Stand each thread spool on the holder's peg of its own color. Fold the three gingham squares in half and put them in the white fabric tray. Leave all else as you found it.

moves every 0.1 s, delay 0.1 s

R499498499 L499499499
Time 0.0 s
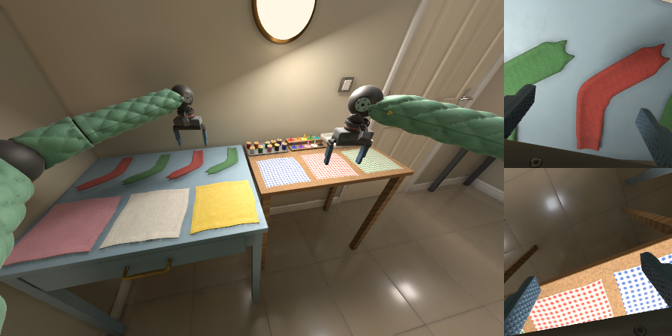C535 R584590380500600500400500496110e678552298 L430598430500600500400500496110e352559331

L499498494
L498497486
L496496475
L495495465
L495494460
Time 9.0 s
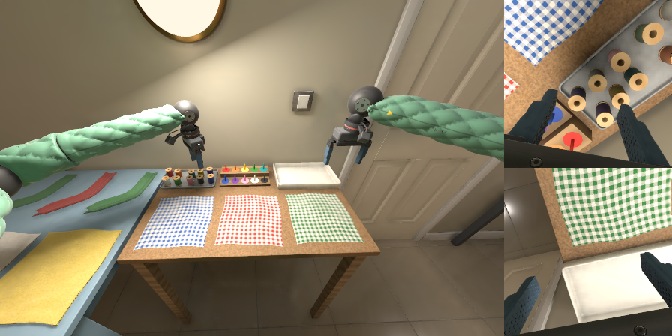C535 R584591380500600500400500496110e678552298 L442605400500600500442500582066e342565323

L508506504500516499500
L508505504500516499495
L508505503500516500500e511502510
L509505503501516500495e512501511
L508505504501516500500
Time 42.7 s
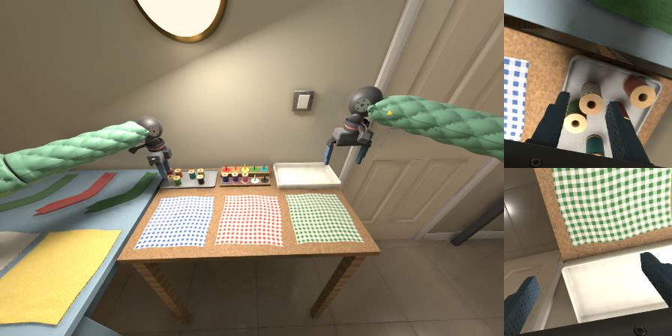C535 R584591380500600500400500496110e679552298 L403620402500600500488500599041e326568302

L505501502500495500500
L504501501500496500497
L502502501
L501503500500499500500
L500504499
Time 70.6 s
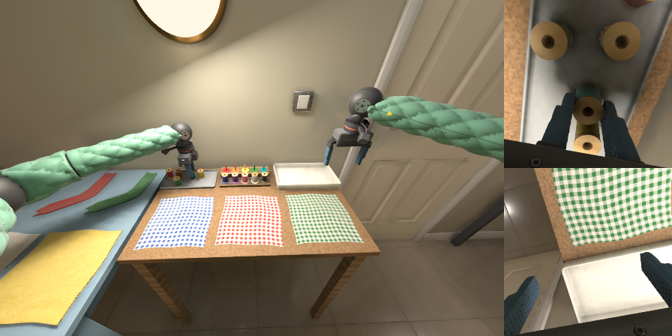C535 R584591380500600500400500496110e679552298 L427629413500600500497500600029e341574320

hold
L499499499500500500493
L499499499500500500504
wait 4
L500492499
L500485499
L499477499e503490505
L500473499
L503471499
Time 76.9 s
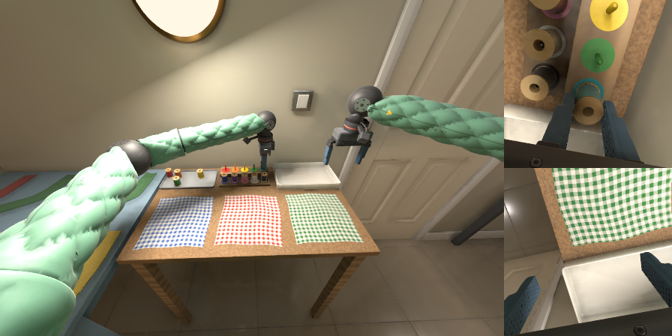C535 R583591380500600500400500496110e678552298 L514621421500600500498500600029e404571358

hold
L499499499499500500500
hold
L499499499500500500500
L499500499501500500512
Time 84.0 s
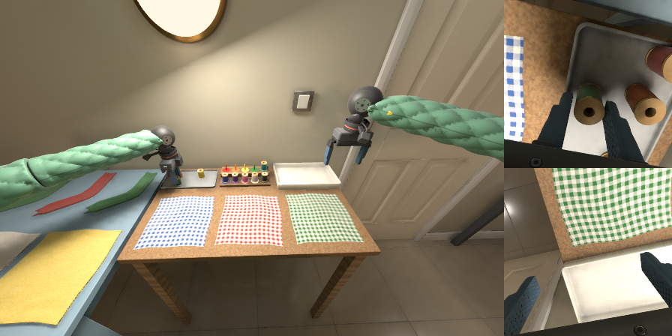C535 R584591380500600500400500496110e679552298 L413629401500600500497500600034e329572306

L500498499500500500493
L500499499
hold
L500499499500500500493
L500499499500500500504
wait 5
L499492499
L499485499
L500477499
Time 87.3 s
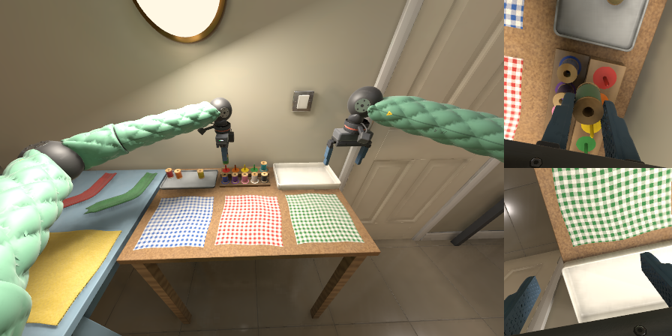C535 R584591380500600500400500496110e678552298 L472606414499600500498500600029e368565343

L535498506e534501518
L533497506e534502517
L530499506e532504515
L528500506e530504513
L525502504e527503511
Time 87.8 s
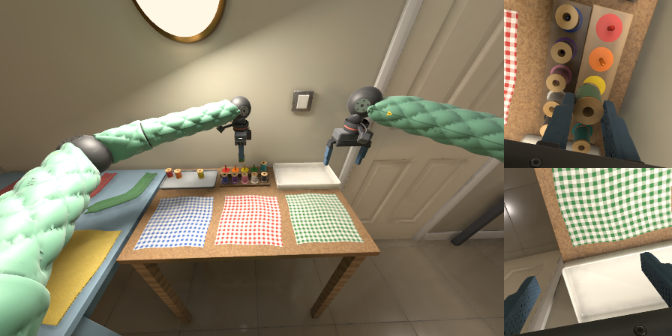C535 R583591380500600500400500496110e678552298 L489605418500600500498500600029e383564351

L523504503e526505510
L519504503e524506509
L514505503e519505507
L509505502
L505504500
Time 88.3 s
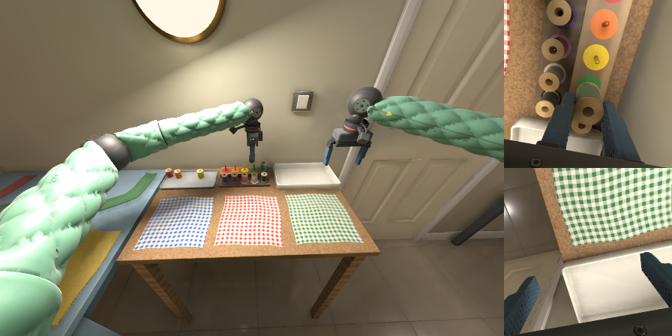C535 R583591380500600500400500496110e678552298 L501608420500600500498500600029e392565355

L503502499
L501501499
hold
hold
hold
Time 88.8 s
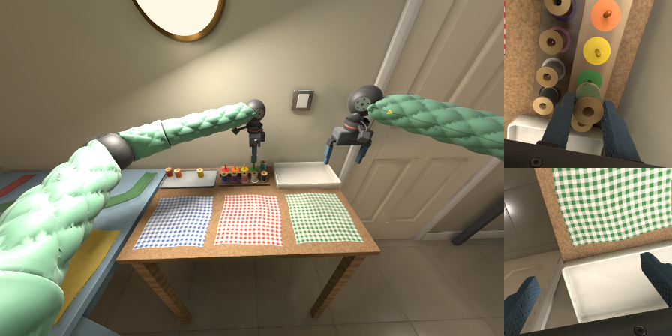C535 R583590380500600500400500496110e678552298 L503609421500600500498500600029e394565356

hold
hold
L498498499
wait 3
L499500499
L499502499
L499504500
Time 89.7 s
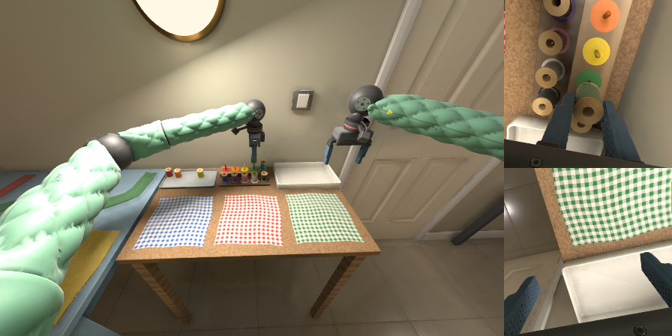C535 R583590380500600500400500496110e678552298 L502610421500600500498500600029e394565356

L499505500500500499500
L499505499
L499504499
L500504499500500500500
L500504499
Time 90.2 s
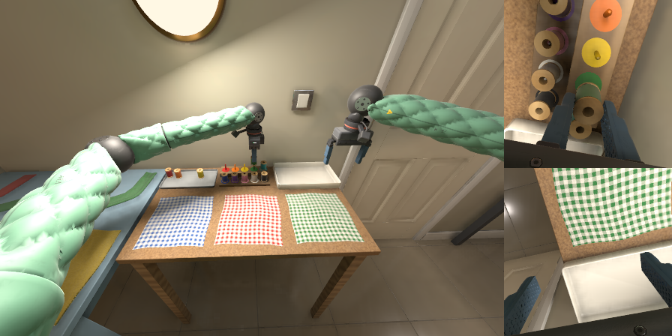C535 R583590380500600500400500496110e678552298 L502613421501600500498500600029e394567355

L499504499
L499504499
L499505499
L499505499
L499505499
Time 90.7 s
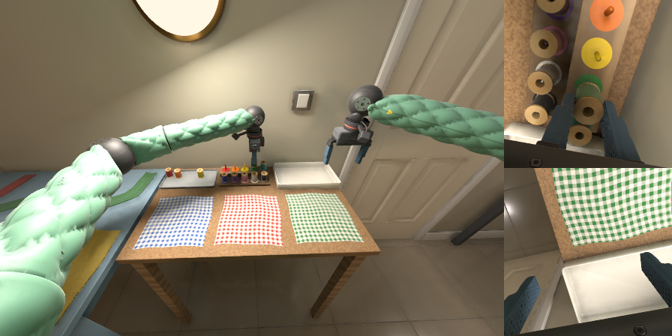C535 R583590380500600500400500496110e678552298 L502616421500600500498500600029e394569355

L499505499
L499505498
L499504498
L499504499
L499504499
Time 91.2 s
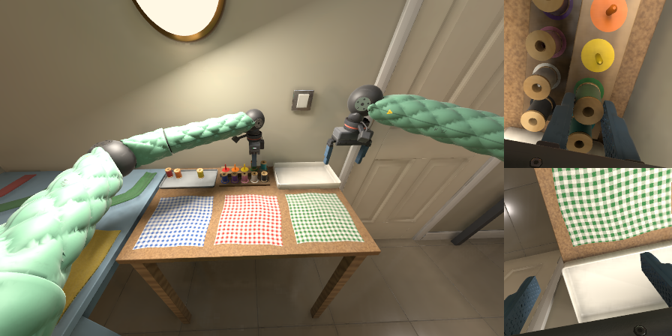C535 R583590380500600500400500496110e678552298 L502619421500600500498500600029e394570355

L499504499
hold
L499498499
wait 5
L499498499500500500511
hold
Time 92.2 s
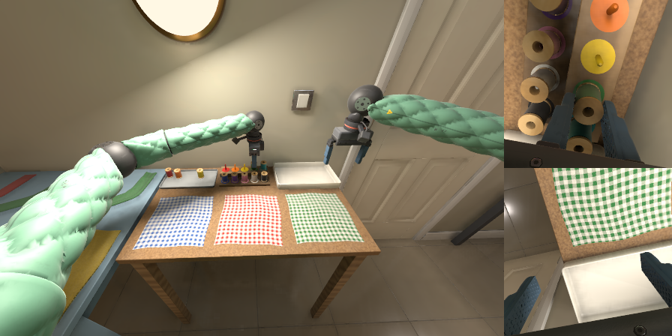C535 R583590380500600500400500496110e678552298 L502620421500600500498500600029e394571355

hold
hold
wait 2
L500493499
L499488499
L498482499
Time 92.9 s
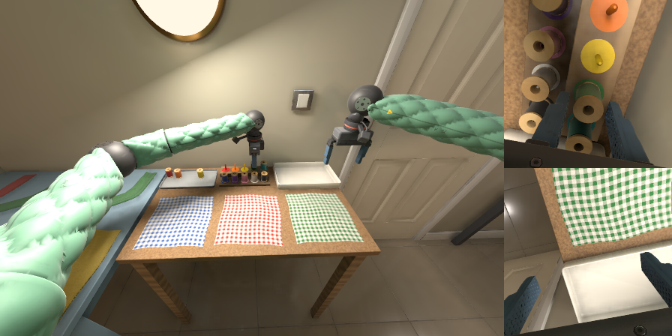C535 R583590380500600500400500496110e678552298 L503619421500600500498500600040e394571355

L495481498
L485482497
L473486497
L466491497
L463495496e476499490
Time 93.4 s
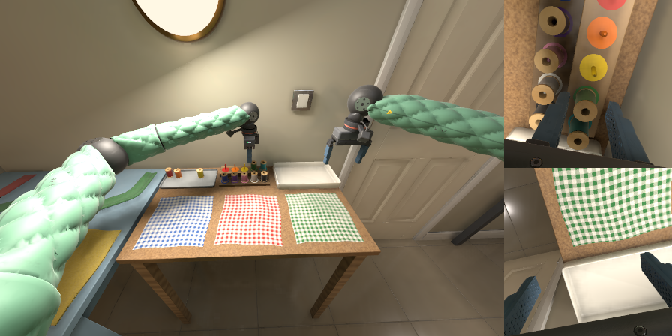C535 R583590380500600500400500496110e678552298 L495611420500600500498500600040e389568354

L462499496
L461499496
L458500496
L456500496
L456501496
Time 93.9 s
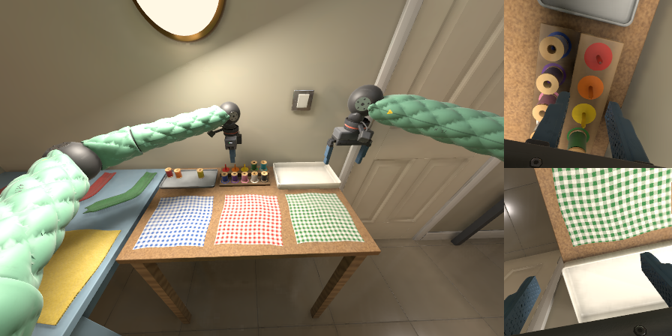C535 R583590380500600500400500496110e678552298 L475611419500600500498500600040e374567346

L458501495e476501485
L460501495e477499485
L462501496
L465502496
L468503497
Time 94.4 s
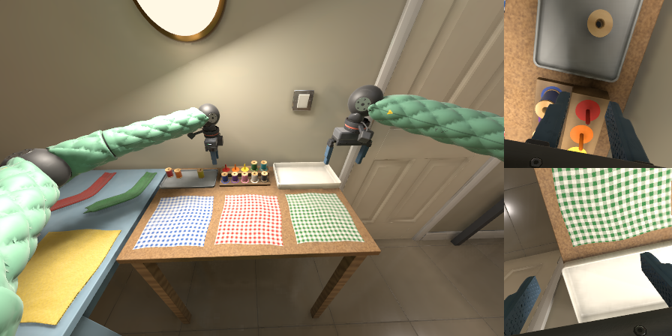C535 R584590380500600500400500496110e678552298 L455613417500600500498500600040e359567337

L471504497
L473506497
L476507497
L479508498
L483509498
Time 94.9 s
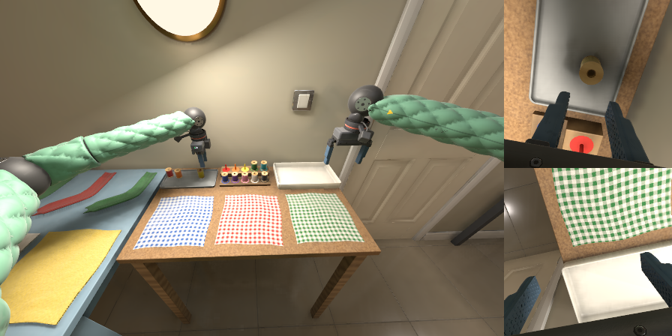C535 R584590380500600500400500496110e678552298 L442616416500600500498500600040e350569330

L488508498
L492506498
L495504499
hold
hold
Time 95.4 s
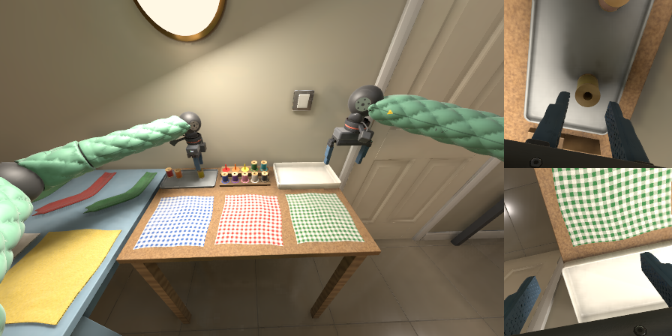C535 R584590380500600500400500496110e679552298 L437620416500600500498500600040e347571327

hold
L498501498e504498504
L498503498e503499503
L498506498e504505503
L499508498
L499509498
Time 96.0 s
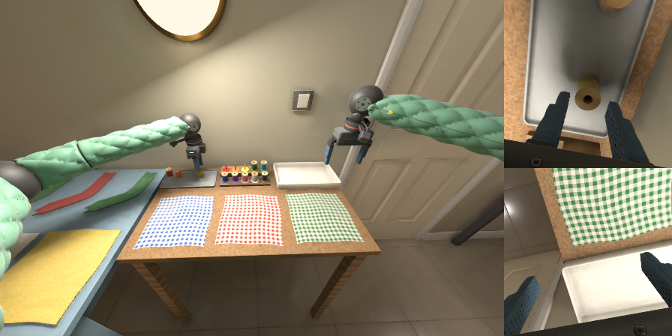C535 R584590380500600500400500496110e678552298 L437622416500600500498500600040e347571326

L499509499
L499508499
L499507499
L499505499
L499504499
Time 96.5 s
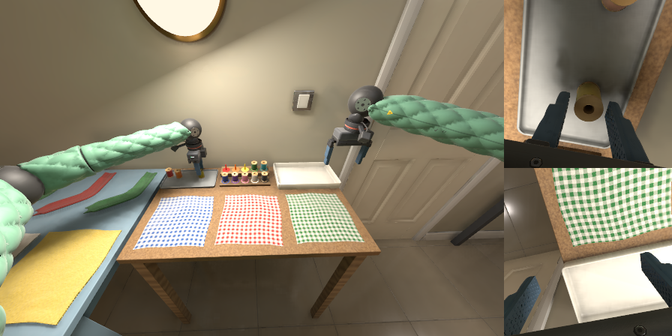C535 R584590380500600500400500496110e678552298 L437627416500600500498500600040e347574326

hold
hold
L500498499500500501493
hold
hold
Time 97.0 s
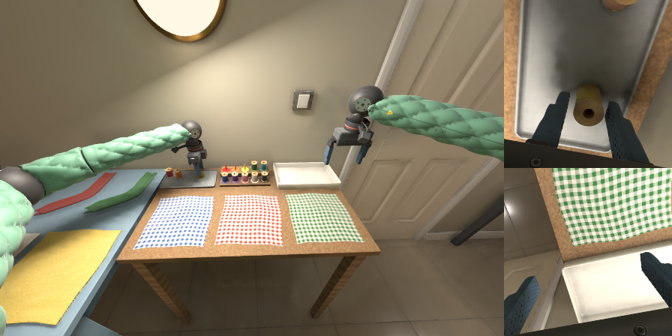C535 R584590380500600500400500496110e679552298 L437628416500600500498500600040e347574326

hold
L499499499500500499493
hold
L499499499500500500493
hold
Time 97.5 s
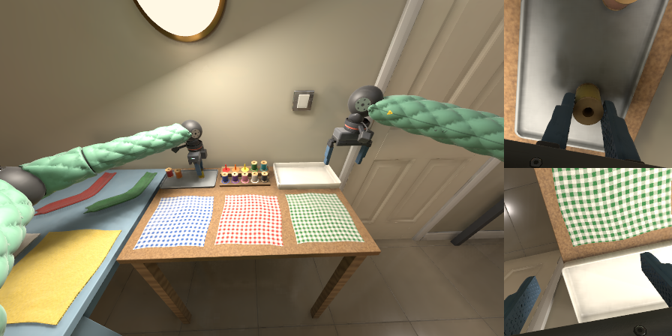C535 R584590380500600500400500496110e678552298 L437628416500600500498500600029e347574326

hold
L499499499500500500504
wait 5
L499492499
L499485499
L499477499
L500474499
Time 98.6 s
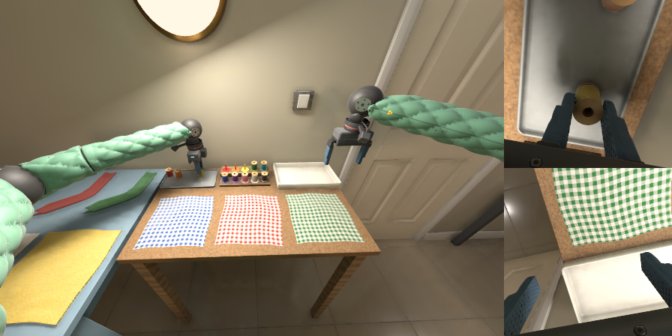C535 R584590380500600500400500496110e678552298 L437625416500600500498500600029e347573326

L503472499e506489507
L509474500e510490510
L519478501e516493515
L528481502e521494519
L534485502
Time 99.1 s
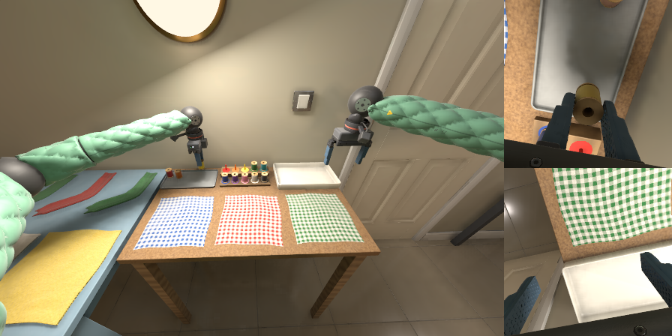C535 R584590380500600500400500496110e679552298 L441613416500600500498500600029e349568329

L537486503
L540487503
L542489502501499499500
L543490502
L540492503e533497521
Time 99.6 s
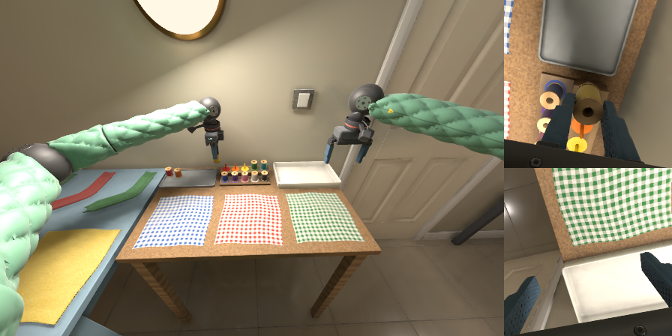C535 R584589380500600500400500496110e678552298 L461606418500600500497500600029e362564339

L537494503
L535496502
L531501502
L529502502
L525504501
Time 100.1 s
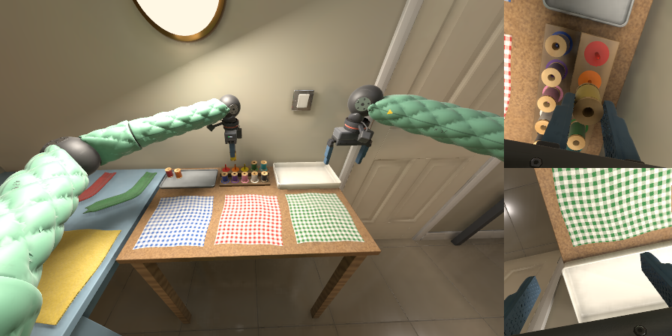C535 R583590380500600500400500496110e678552298 L479605420500600500497500600029e376564348

L521504501
L515505501
L511506500
L506505499
L503503499
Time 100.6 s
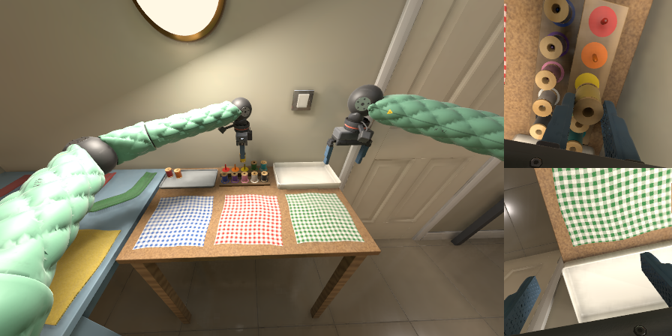C535 R583590380500600500400500496110e678552298 L489608421500600500497500600029e384566351

hold
L500499499
hold
hold
L499499499
L499501499e505501502
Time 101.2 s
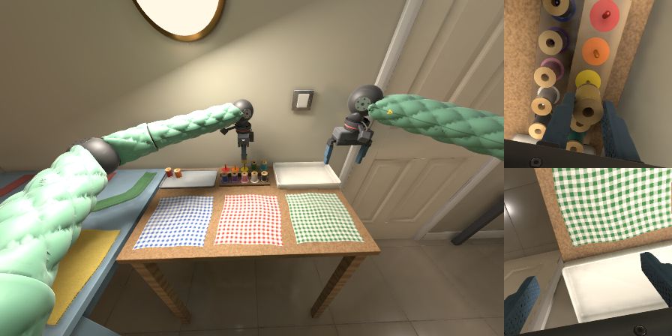C535 R583590380500600500400500496110e678552298 L491609421500600500497500600029e385567352

L499503499e505501502
L499504499500501500500
L500504499
L500504499
L500504499
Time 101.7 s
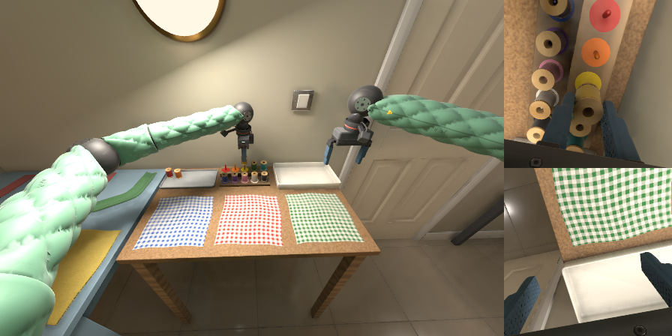C535 R583590380500600500400500496110e678552298 L491612421500600500498500600029e385567352

L499505499
L499505499
L499505499
L499505499
L499505498
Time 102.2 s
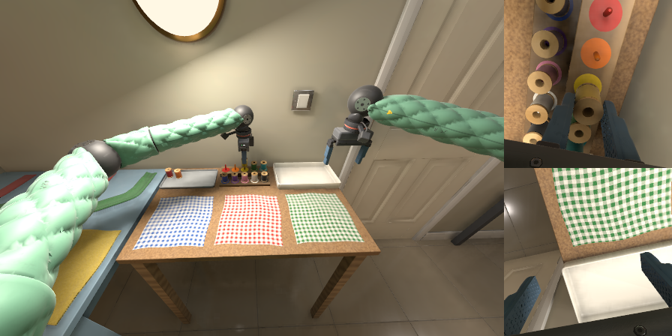C535 R583590380500600500400500496110e678552298 L491615421500600500498500600029e385569352

L499504498
L499504499
L499504499
L499505499
L499504499
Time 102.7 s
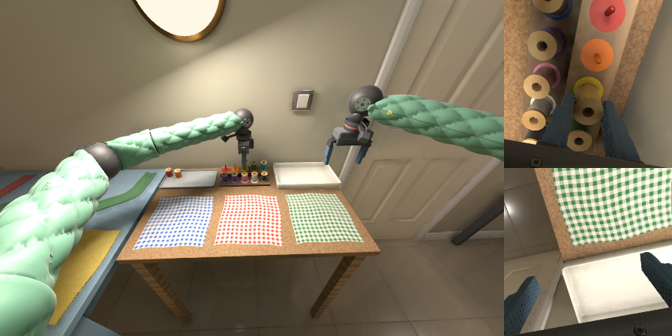C535 R583590380500600500400500496110e678552298 L491618421500600500498500600029e384570351

L499504499
L499504499
L499503499
hold
hold
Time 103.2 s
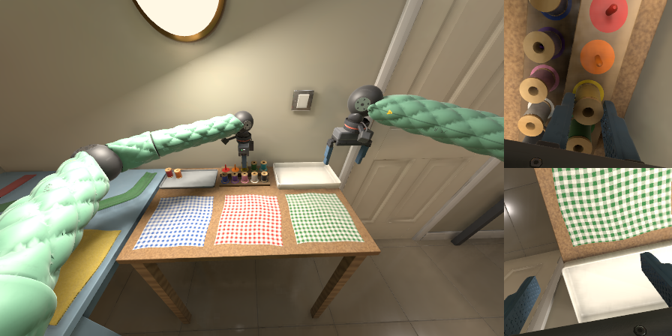C535 R583590380500600500400500496110e678552298 L491621421500600500498500600029e384572351

L500500499500500500511
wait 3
L499498499
hold
hold
L499493499
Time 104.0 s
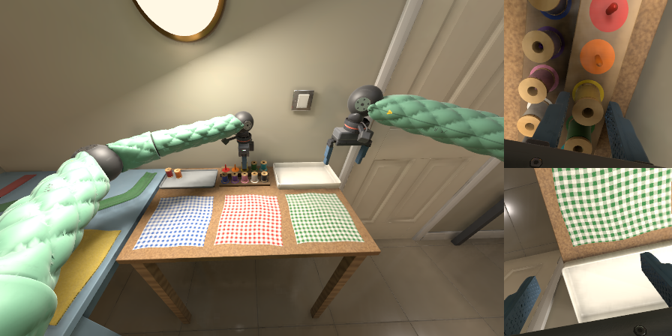C535 R583590380500600500400500496110e678552298 L491621421500600500498500600040e385572351

L499487499
L498482499
L495480499
L485481498e494492498
L474485497e484494493
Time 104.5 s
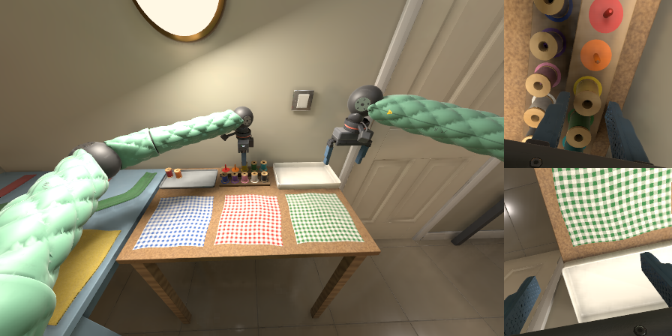C535 R583590380500600500400500496110e678552298 L490615421500600500498500600040e384569351

L466491496e479498490
L464496497
L462498497
L462499496
L460499496
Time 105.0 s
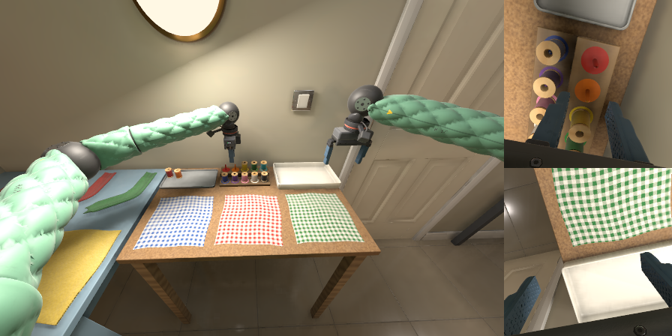C535 R583590380500600500400500496110e678552298 L473611420500600500498500600040e369567344

L458500496e475501484
L457500496
L455500496
L457500496
L457501496
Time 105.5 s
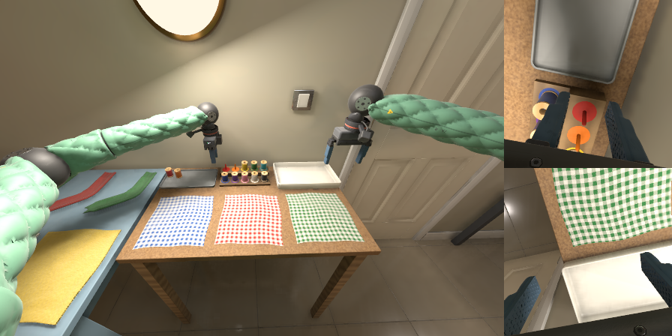C535 R584590380500600500400500496110e678552298 L454611418500600500498500600040e357567336

L459501496e481501484
L460501496e482501484
L461500496500499500500e483501484
L462501496e485503485
L466501497e488502488
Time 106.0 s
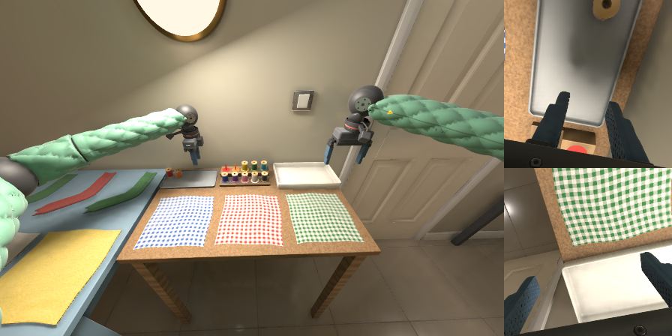C535 R584590380500600500400500496110e678552298 L433613417500600500497500600040e345568325

L468502497e490502490
L472503497e491504490
L473504498e492503491
L476507497
L479508497
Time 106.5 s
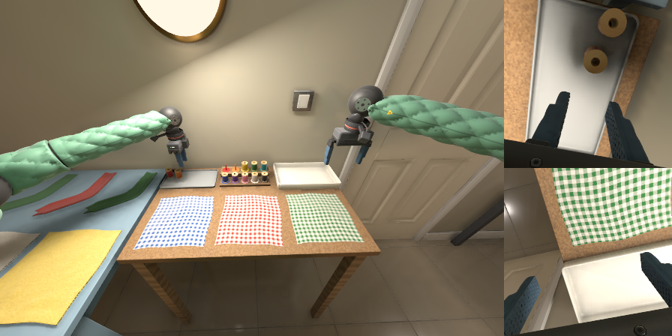C535 R584590380500600500400500496110e679552298 L417615416500600500497500600040e338568317

L484508498
L488508499
L492507499
L495504499
hold
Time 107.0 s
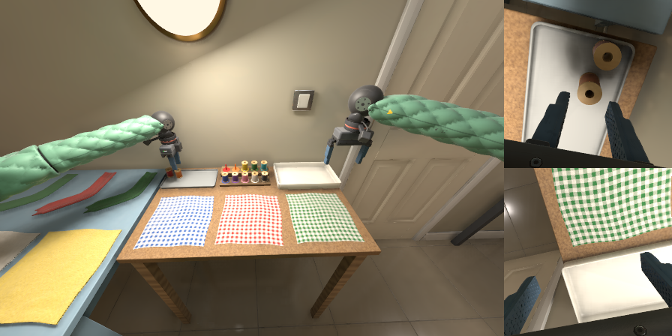C535 R584590380500600500400500496110e679552298 L410619416500600500497500600040e334569313

L499499498
hold
hold
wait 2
L500499500
hold
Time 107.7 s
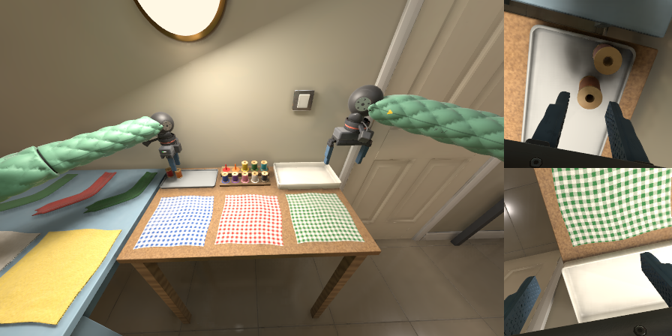C535 R584590380500600500400500496110e679552298 L409620415500600500497500600040e334569313

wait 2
L501500499
L501503499499501500500
L500506499
L499508500
L500509499
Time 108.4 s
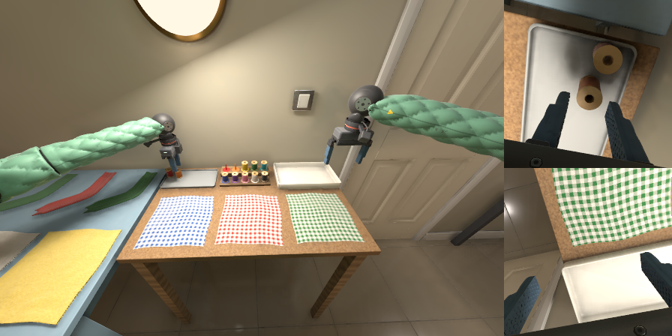C535 R584590380500600500400500496110e679552298 L410622416500600499498501600040e335570314

L500510499
L500509499
L500507499
L500505499
L499503499
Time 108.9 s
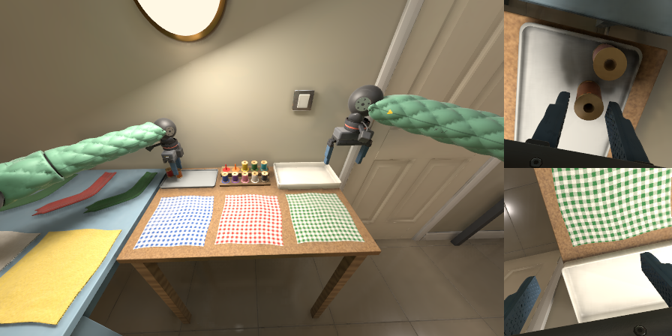C535 R584590380500600500400500496110e679552298 L410627416500600499498501600040e335572314

hold
hold
L500498499501500500493
hold
L500499499500500500500
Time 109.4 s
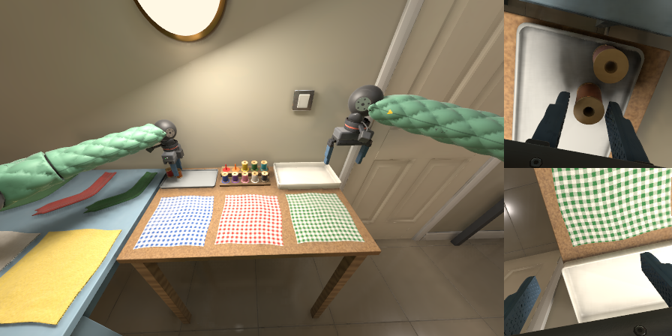C535 R584590380500600500400500496110e679552298 L409628416500600499498501600040e335573313

L500499499500500500493
hold
L499499499500500500493
hold
hold
L500499499
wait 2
L500493499
